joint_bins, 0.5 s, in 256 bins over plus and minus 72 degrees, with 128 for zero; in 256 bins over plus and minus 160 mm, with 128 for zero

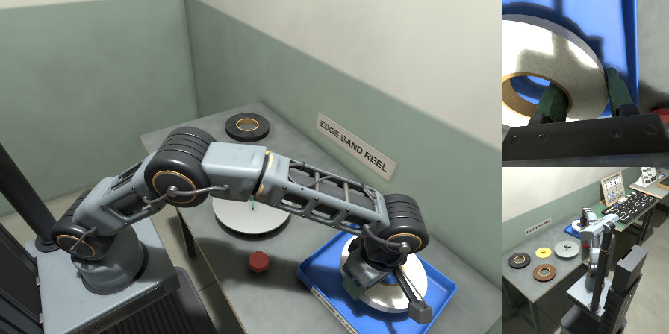R joints 43 42 64 0 74 -130, 474 -391 885, 0 0 -100, -100 5 0, 50. Torso joints 359. Base. Camera 136 -482 1421, 42 62 -67, 84 -55 2

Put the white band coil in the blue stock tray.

128 131 134 128 119 128 108 128 128 128 128
